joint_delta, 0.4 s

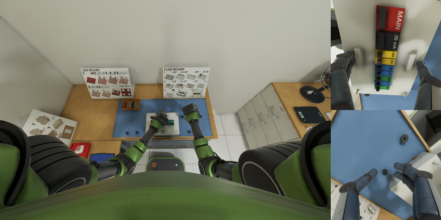R joints -10 -3 90 -33 -64 -122, 490 -201 132, -1 0 -100, -78 63 1, 36, tips 0 -27 146, 12 26 146, -12 26 147. L joints -32 -1 82 -28 -49 -133, 460 27 92, 1 -1 -100, 100 2 1, 126, tips 0 77 144, 12 -78 144, -12 -78 144. Torso joints 841. Base. Head 0 63. Camera 97 0 1027, 45 0 -89, 0 -100 0

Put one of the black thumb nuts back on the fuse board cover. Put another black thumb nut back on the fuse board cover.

R498518453538585416501t500500500i500501501m500500500 L503488546504462498500t500502499i500499500m500500500 B500500500 E500500
